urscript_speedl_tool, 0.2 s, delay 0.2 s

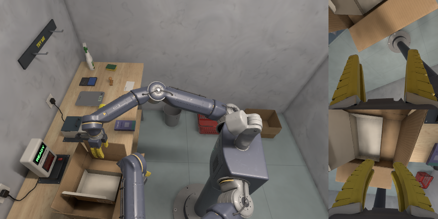R -331 973 499, -3 100 -8, 10 8 99, 48. L -111 959 309, 0 100 0, 48 0 88, 110. Camera 1254, 1 77 63, 100 -1 0

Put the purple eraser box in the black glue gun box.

speedl(in_tool([-0.014, 0.231, 0.019, -0.03, 0.12, -0.05]), a=5) # right
rq_move(84) # right
speedl(in_tool([0.000, 0.000, 0.000, 0.00, 0.00, 0.00]), a=5) # left
rq_move(0) # left
